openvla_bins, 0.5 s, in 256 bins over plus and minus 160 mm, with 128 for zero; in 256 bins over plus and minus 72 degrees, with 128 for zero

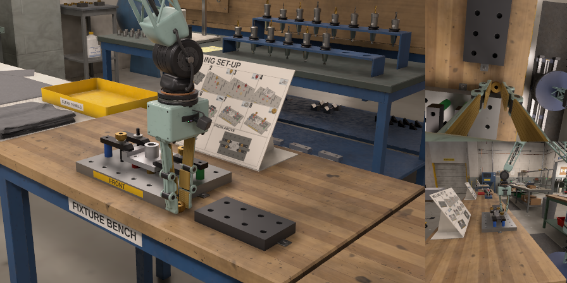R -79 137 1343, -1 95 32, -69 22 -69, 29. Camera 1436, 1 -95 -32

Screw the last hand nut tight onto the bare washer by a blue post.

127 110 124 128 125 127 0
